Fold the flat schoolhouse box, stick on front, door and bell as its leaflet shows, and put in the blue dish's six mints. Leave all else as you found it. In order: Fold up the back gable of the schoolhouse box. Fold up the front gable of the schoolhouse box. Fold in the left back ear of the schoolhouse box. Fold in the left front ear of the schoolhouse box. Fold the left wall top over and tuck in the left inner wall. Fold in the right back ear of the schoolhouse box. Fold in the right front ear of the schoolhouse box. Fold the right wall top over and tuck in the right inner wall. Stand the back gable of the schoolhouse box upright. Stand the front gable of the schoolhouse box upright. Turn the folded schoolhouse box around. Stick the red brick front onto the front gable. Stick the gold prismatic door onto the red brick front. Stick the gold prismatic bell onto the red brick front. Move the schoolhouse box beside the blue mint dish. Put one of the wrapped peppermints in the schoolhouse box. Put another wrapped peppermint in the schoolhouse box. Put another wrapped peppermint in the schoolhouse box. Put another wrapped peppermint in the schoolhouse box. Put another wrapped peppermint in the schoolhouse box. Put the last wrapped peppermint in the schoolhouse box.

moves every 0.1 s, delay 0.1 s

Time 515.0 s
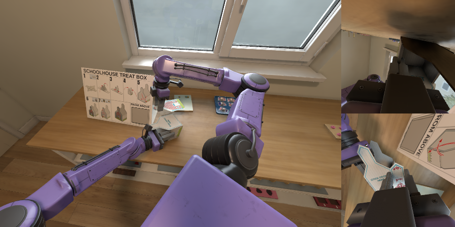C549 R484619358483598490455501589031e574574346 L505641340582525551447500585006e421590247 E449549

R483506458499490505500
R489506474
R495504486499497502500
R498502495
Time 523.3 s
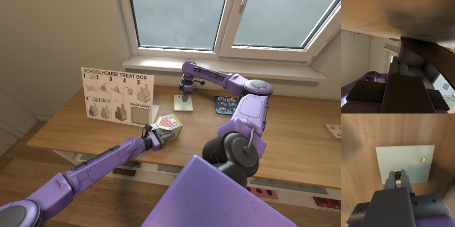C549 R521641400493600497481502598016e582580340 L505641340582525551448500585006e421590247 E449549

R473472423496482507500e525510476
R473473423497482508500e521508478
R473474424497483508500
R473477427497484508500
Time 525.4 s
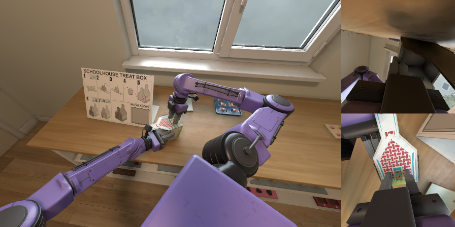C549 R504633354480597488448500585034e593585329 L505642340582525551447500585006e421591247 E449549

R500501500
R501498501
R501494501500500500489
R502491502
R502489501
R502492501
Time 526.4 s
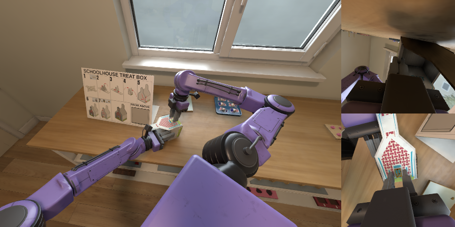C549 R505629354480597488448500585009e593585329 L505642340582525551448500585006e421590247 E449549

hold
R500500500
R500500500500500500495
R499503500
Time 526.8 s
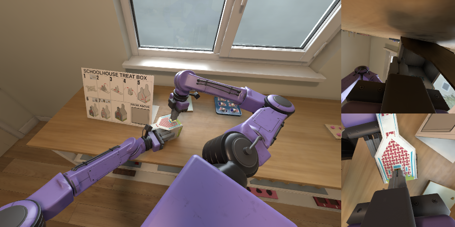C549 R505629354480597488448500585000e593585329 L505642340582525551448500585006e421590247 E449549

R499506499
R498509499
R498510499
hold
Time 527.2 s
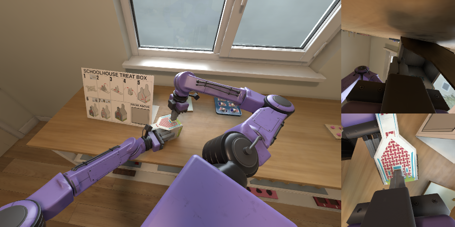C549 R504632354480597488448500585000e593585329 L505642340582525551448500585006e421590247 E449549

hold
hold
hold
R501499502
R502495506499501499500
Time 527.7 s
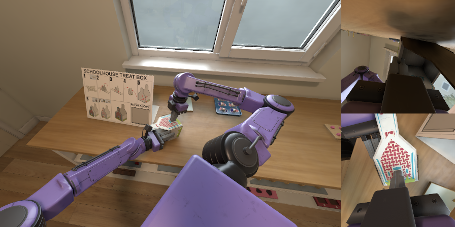C549 R504632354480597488448500585000e593585329 L505642340582525551447500585006e421591247 E449549

R505494517500503498500
R507495529500506497510
R510501546501510495507
R511507559501513494517
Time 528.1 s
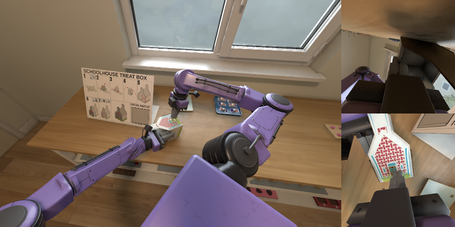C549 R506630361482598489452501588004e591584331 L505641340582525551448500585006e421590247 E449549

R513512569501516493500
R513514574501517492526
R514515576502517492500
R514515577503517492500
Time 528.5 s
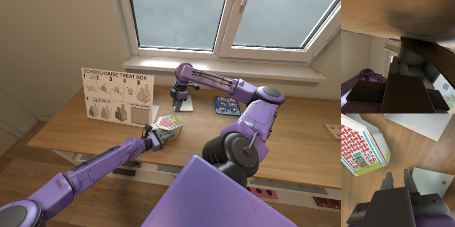C549 R510634382488599491468504595030e584580338 L505642340582525551448500585006e421590247 E449549

R514516578504518492500
R514517577504518493500
R514518574504517493500
R513519569504516493500
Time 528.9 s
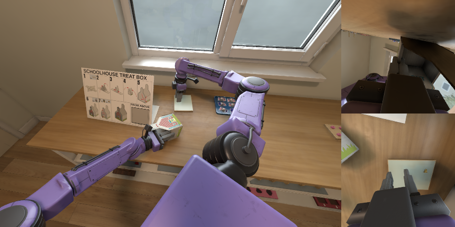C549 R514640406495600495486504599030e572576347 L505642340582525551448500585006e421590247 E449549

R511518558505514494500
R508517545504511496500
R505512528504507497500
hold
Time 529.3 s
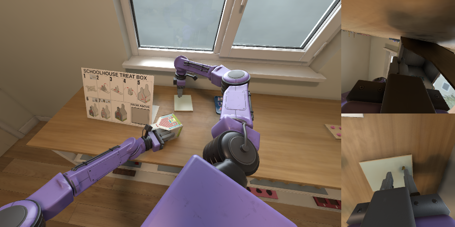C549 R517645421500600499499501600030e560574352 L505642340583525551448500585006e421590247 E449549

R501502506
hold
R500500501
hold
R500501500
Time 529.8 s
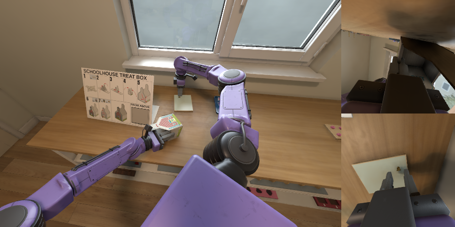C549 R517646423500600500500500600030e559574352 L505642340582525551448500585006e421590247 E449549

R500505500
R500510500
R499516501
R498519501
R498519501
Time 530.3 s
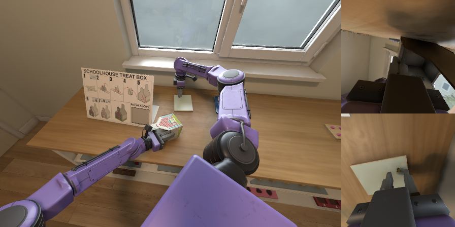C549 R517649423500600500500500600030e558575353 L505642340582525551448500585006e421590247 E449549

R499517501
R500512501
hold
hold
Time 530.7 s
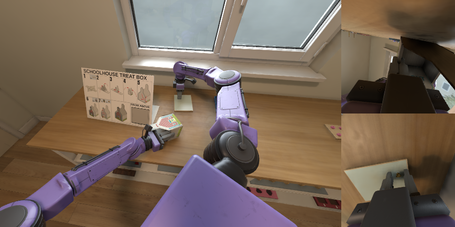C549 R516654423500600500500500600030e556576353 L505642340582525551448500585006e421590247 E449549

hold
hold
R500501500500500500470
hold
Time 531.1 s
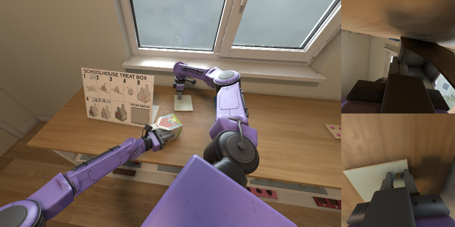C549 R516654424500600500500500600013e556576354 L505642340582525551447500585006e421590247 E449549

hold
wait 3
R498496497
R496490492499499501500e511501498
R491483480499496502500
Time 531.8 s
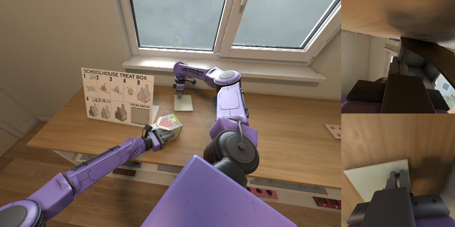C549 R516653423500600500500500600012e557576353 L505641340583525551448500585006e421590247 E449549

R486478467498493503500
R480474451498490504500
R475472438497488504500
R471471429497486505500
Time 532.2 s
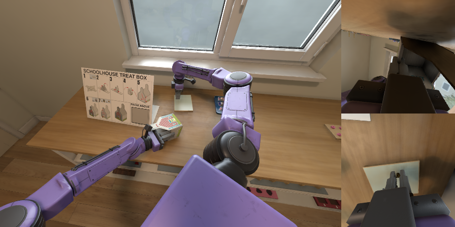C549 R511645410497600499492501600012e567575349 L505641340583525551448500585006e421590247 E449549

R469470424496486506500
R468470422496485506500
R468470421496485506500
R467470421497485506500
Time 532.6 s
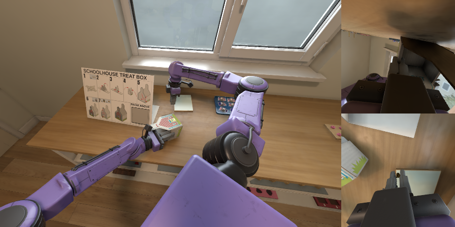C549 R501636387491599495477502597012e577577344 L505641340582525551448500585006e421590247 E449549

R467470421497485506500
R467471421497485507500
R468472422498485507500
R469476425498485507500
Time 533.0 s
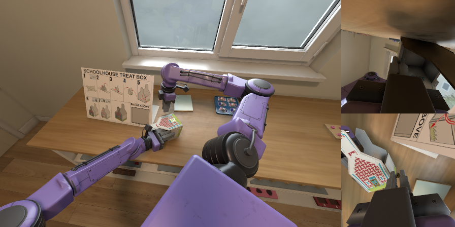C549 R491627363485599492462502592012e579578342 L505641340583525551448500585006e421590247 E449549

R471480430498486506500
R476486442498489505500
R481491455498492504500
R488496472499495503500
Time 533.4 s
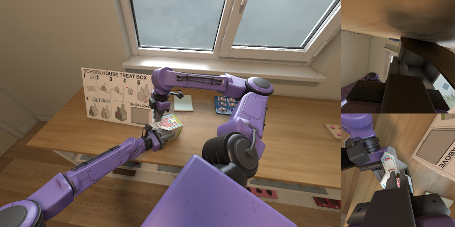C549 R484622344481597489450500587012e577576344 L505641340582525551448500585006e421590247 E449549

hold
hold
hold
hold
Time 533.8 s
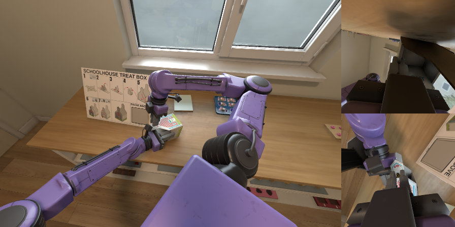C549 R482621340479597488448500585012e577576344 L505641340582525551448500585006e421590247 E449549

R499506499
R497512498
R497516498
R497514498
R498509499
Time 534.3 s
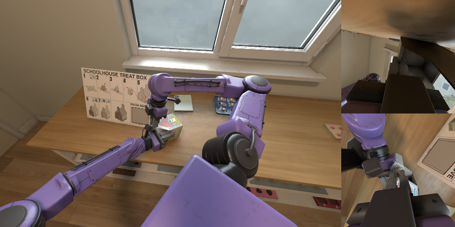C549 R481625339480597488448500585012e576576344 L505641340582525551448500585006e421590247 E449549

R499505499500500500518
hold
R500501500
hold
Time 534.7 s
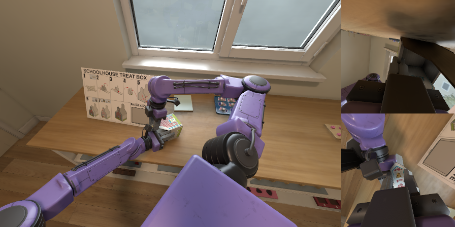C549 R481626339480597488448500585030e576576345 L505641340583525551448500585006e421591247 E449549

hold
R501496501
R502493501500500500490
R502490502
R502489501
hold
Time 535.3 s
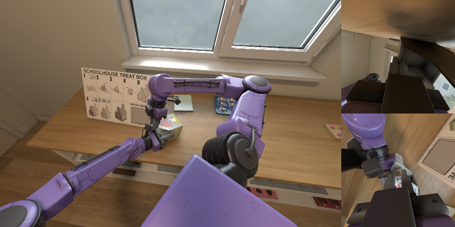C549 R481624340480597488448500585020e576576344 L505641340582525551448500585006e421590247 E449549

hold
hold
R500499500500500500486
hold
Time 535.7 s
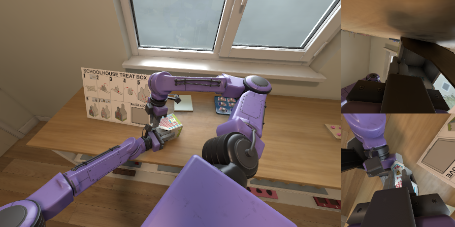C549 R482623340480597488448500585008e576576344 L505641340582525551448500585006e421590247 E449549

hold
hold
R500501500500500500495
R500504500
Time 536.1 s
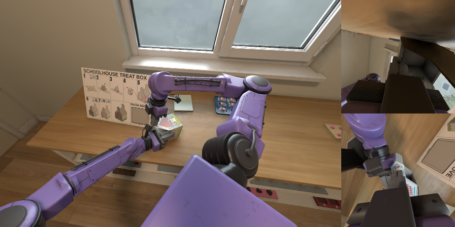C549 R482623340480597488448500585000e576576344 L505641340582525551448500585006e421590247 E449549

R499507500
R499509499
R498509499
R498507499
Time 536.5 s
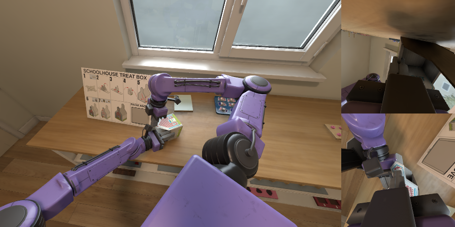C549 R481625339480597488448500585000e576576344 L505641340582525551448500585006e421590247 E449549

hold
hold
R500501500
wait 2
R501492501
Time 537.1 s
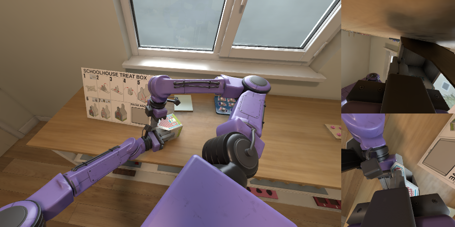C549 R481626339480597488448500585000e576576345 L505641340583524551448500585006e421591247 E449549

R502482501 L500500500
R501466501 L500494500
R500455500 L500486500
R499451499 L500477500
